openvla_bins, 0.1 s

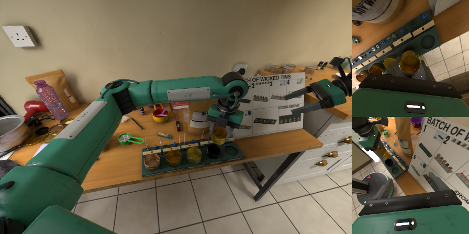R 449 -51 523, -72 34 60, 35 -58 74, 100. L 173 71 537, 0 79 61, 88 29 -37, 53. Base. Head 18 38. Camera 517, 0 -79 -62

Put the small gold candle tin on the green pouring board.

128 128 128 128 128 128 232 144 129 131 128 128 128 115 128 128 128 128 128
